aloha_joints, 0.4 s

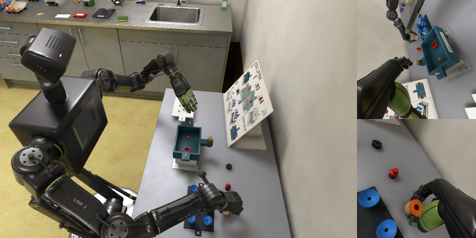R joints 70 22 -74 61 66 -51 8, 653 -90 34, -1 0 -100, 86 52 -1, 27, tips 14 24 124, 24 66 126, 6 66 125, -10 40 63, -21 40 57. L joints 17 51 16 124 77 -90 -53, 429 330 201, 50 18 -85, -33 94 0, 96, tips 15 29 113, 21 -123 113, 4 -123 115, -13 -124 111, -29 -118 91. Torso joints 448. Base. Camera 533 -536 938, -12 70 -70, 98 18 1
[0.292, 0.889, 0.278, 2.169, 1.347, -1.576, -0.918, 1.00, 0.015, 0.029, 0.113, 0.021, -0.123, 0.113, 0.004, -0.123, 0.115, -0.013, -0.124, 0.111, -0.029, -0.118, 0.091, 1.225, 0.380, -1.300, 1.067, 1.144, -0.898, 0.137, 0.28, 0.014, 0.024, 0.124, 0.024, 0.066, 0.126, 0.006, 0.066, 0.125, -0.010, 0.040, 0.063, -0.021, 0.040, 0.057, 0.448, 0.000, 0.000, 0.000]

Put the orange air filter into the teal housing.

[0.291, 0.889, 0.278, 2.168, 1.347, -1.576, -0.919, 1.00, 0.016, 0.029, 0.113, 0.021, -0.123, 0.113, 0.004, -0.124, 0.114, -0.013, -0.123, 0.110, -0.029, -0.120, 0.089, 1.292, 0.451, -1.319, 1.435, 0.941, -1.127, 0.634, 0.13, 0.017, 0.046, 0.118, 0.022, 0.054, 0.122, 0.006, 0.057, 0.122, -0.009, 0.041, 0.059, -0.021, 0.040, 0.054, 0.449, 0.000, 0.000, 0.000]
